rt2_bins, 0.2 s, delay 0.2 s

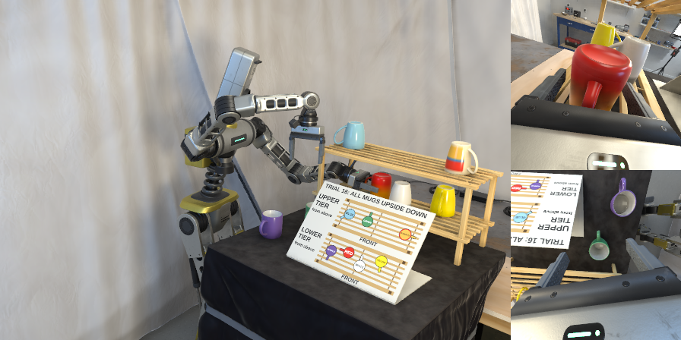R 499 -154 308, 3 -7 -100, -100 -4 -3, 100. L 681 188 146, 99 -6 -14, -6 -100 0, 99. Base. Camera 1241 -1745 784, -49 82 -29, 85 52 3

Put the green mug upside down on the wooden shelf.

0 128 128 128 128 128 128 23 127 128 128 128 128 128 24 128 128 128
